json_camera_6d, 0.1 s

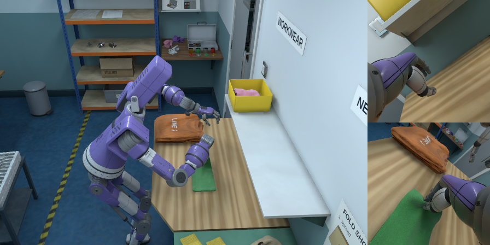R 109 217 2011, 0 86 52, -6 -52 85, 0, tips 15 35 125, 21 49 125, 5 49 125, -13 47 122. L 191 3 2099, 43 77 47, -90 31 31, 43, tips 15 -18 124, 21 -76 126, 4 -75 125, -13 -76 122. Base. Camera 2141, 1 -83 -56
{"right": {"position": [0.109, 0.217, 2.011], "rotation": [-0.998, 0.032, -0.055, -0.064, -0.516, 0.854], "gripper": 0.000, "thumb": [0.015, 0.035, 0.125], "index": [0.021, 0.049, 0.125], "middle": [0.005, 0.049, 0.125], "ring": [-0.013, 0.047, 0.122]}, "left": {"position": [0.191, 0.003, 2.099], "rotation": [-0.098, 0.554, -0.827, -0.898, 0.309, 0.314], "gripper": 0.043, "thumb": [0.015, -0.018, 0.124], "index": [0.021, -0.076, 0.126], "middle": [0.004, -0.075, 0.125], "ring": [-0.013, -0.076, 0.122]}, "base": [0.000, 0.000, 0.000]}

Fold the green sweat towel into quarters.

{"right": {"position": [0.109, 0.216, 2.005], "rotation": [-0.998, 0.032, -0.055, -0.063, -0.538, 0.840], "gripper": 0.000, "thumb": [0.021, 0.080, 0.100], "index": [0.018, 0.024, 0.111], "middle": [0.005, 0.037, 0.118], "ring": [-0.013, 0.047, 0.122]}, "left": {"position": [0.191, 0.003, 2.099], "rotation": [-0.098, 0.554, -0.827, -0.898, 0.309, 0.314], "gripper": 0.043, "thumb": [0.015, -0.018, 0.124], "index": [0.021, -0.076, 0.126], "middle": [0.004, -0.076, 0.125], "ring": [-0.013, -0.076, 0.122]}, "base": [0.000, 0.000, 0.000]}
